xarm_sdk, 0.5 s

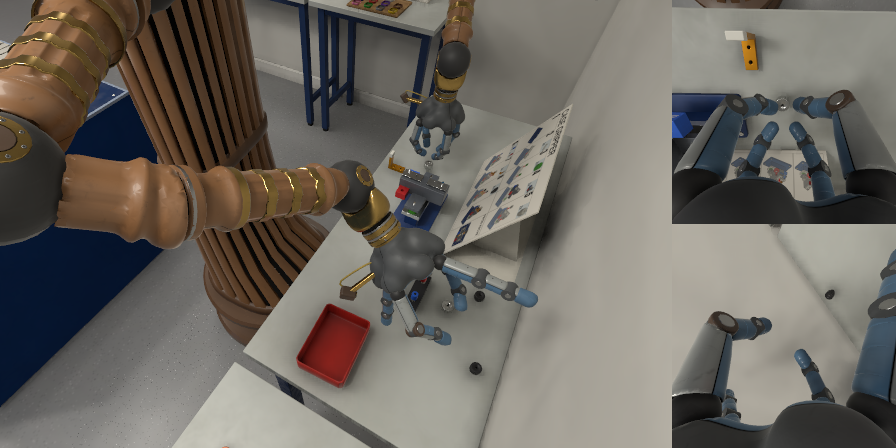R 701 -378 238, 77 -17 -62, 12 99 -12, 55, tips 0 -38 179, 146 0 158, 0 37 179, -146 0 158. L 516 227 74, 0 0 -100, -66 75 0, 37, tips 0 31 178, 25 0 177, 0 -25 177, -25 0 177. Base. Camera 654 -721 845, -27 57 -78, 90 43 0
right.set_servo_cartesian([701.3, -378.0, 237.6, -169.1, 50.9, -178.7])
right.set_gripper_position(241)
right.move_thumb(0.0, -37.6, 179.2)
right.move_index(145.7, -0.2, 157.9)
right.move_middle(0.4, 37.3, 179.2)
right.move_ring(-145.6, 0.1, 157.9)
left.set_servo_cartesian([516.1, 226.9, 73.8, 179.9, 0.0, -138.3])
left.set_gripper_position(159)
left.move_thumb(0.0, 31.1, 178.0)
left.move_index(25.0, 0.0, 177.5)
left.move_middle(0.0, -25.0, 177.4)
left.move_ring(-25.3, 0.0, 177.4)
base.move(0.0, 0.0, 0.0)

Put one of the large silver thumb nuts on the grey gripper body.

right.set_servo_cartesian([703.0, -381.6, 238.8, -168.8, 51.5, -178.9])
right.set_gripper_position(239)
right.move_index(144.9, -0.2, 158.0)
right.move_middle(0.4, 37.2, 179.2)
right.move_ring(-145.9, 0.1, 157.6)
left.set_servo_cartesian([515.1, 225.6, 71.6, 179.7, 0.3, -138.9])
left.set_gripper_position(99)
left.move_thumb(0.0, 27.9, 178.6)
left.move_index(28.2, 0.0, 178.7)
left.move_middle(0.0, -27.4, 178.9)
left.move_ring(-28.2, 0.0, 178.9)
base.move(0.1, 0.2, 0.0)
